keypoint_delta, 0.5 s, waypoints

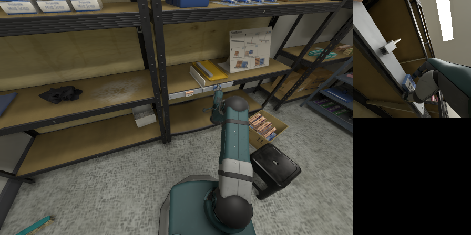R 300 517 747, 14 -1 99, 8 -100 -3, 24, tips 12 20 124, 14 72 126, 7 45 63. Base. Head 1 49. Camera 1129, 0 75 66, 100 0 0

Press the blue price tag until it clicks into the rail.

R500500500500505500501495499t503496500i501505500m500498509 E499500
